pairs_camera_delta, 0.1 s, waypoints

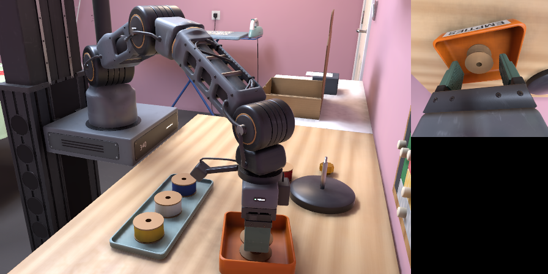R 86 155 626, 0 93 38, 11 -37 92, 72. Base. Camera 426, 0 -93 -37

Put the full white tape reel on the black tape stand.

position x=-20 y=-13 z=+6 rotation rx=+0.0 ry=-7.4 rz=-3.0 | base forward=+0 left=+0 turn_left=+0.0
